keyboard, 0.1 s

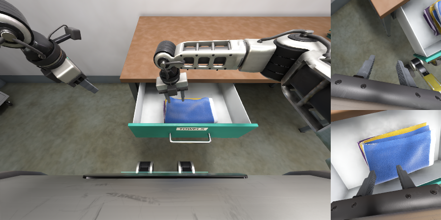R 46 391 302, 22 98 0, 98 -22 -1, 51. L -274 285 287, 7 97 25, 72 13 -68, 53. Base. Head 0 58. Camera 1178, 0 85 53, 100 0 0

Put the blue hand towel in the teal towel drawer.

R> a12 f8 l3
